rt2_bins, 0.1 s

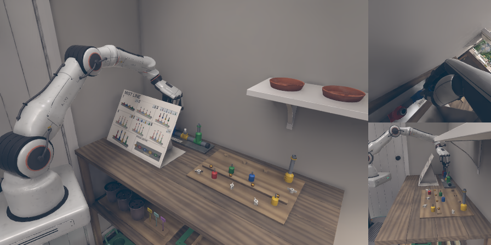R 749 293 151, 1 2 -100, 71 -70 -1, 5, tips 21 52 177, 34 78 178, 9 79 178, -15 61 79, -31 60 72. Base. Camera 110 -727 639, 52 74 -41, 82 -57 2

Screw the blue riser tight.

0 128 128 128 127 128 123 255 128 128 128 128 128 128 128 128 128 128 128 128 128 128 128 128 128 128
